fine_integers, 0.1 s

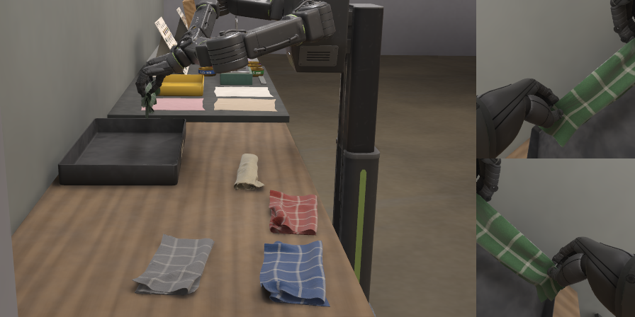R 562 -84 202, 31 0 -95, 95 2 31, 1, tips 15 36 102, 17 50 105, 3 48 104, -10 45 102, -23 46 92. L 561 90 202, 31 0 -95, -95 1 -31, 1, tips 14 -36 102, 18 -51 105, 3 -49 104, -11 -47 103, -24 -46 92. Base. Camera 344 2099 570, -3 -96 -27, -100 3 1
56193,-8413,20154,20300,20780,3233,113,1473,3564,10239,1722,5026,10531,281,4848,10433,-1027,4545,10233,-2264,4583,9179,56063,8980,20164,-20444,20601,-3199,64,1387,-3642,10200,1835,-5053,10543,305,-4879,10406,-1075,-4700,10251,-2354,-4603,9184,0,0,0

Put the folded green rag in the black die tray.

56117,-8353,20215,20287,20765,3221,0,1452,4873,9628,1681,3862,10097,339,4472,10264,-1009,4423,10182,-2268,4577,9180,55990,9061,20207,-20447,20600,-3224,0,1455,-4893,9665,1736,-3920,10121,327,-4528,10257,-1044,-4479,10167,-2342,-4680,9184,179,-1923,-1
